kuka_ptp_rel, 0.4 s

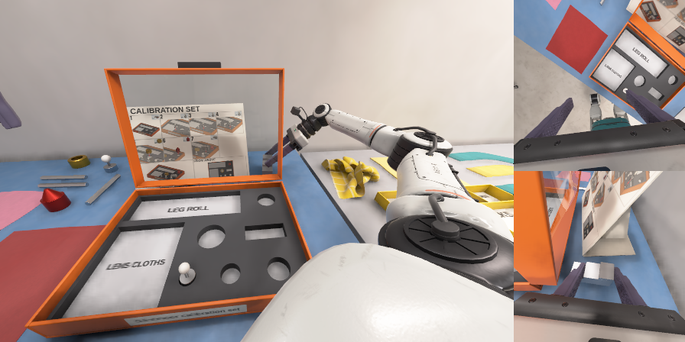R joints 70 89 -66 65 130 -72 -67, 490 -576 66, 57 45 -69, 61 -79 0, 67. L joints 142 -3 -112 41 142 -115 46, 440 29 351, 0 0 -100, 0 -100 0, 128. Torso joints 244. Base. Head -50 32. Camera 128 -69 395, 55 -65 -53, -77 -64 0

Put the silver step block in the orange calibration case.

R: PTP_REL {A1 0.11, A2 0.75, A3 0.53, A4 -2.33, A5 0.53, A6 -2.50, A7 -1.89}
R: GRIP(56.9)
